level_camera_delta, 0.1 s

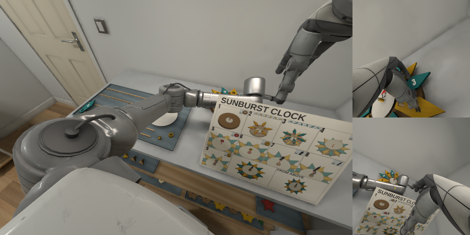R 226 156 244, 0 100 0, 57 0 82, 104, tips 9 -10 133, 25 112 135, 7 113 135, -11 113 131. L 406 513 526, 14 99 -4, -43 2 -90, 19, tips 16 -27 121, 17 -76 124, 7 -48 70, -11 -46 62. Base. Head 35 48. Camera 1398, 0 75 66, 100 0 0

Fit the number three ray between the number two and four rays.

R500500500500500500500t500500500i500500500r500500500 L500504500500500500506t499505501i500497500m500500500r500500500 B500500500 E500500
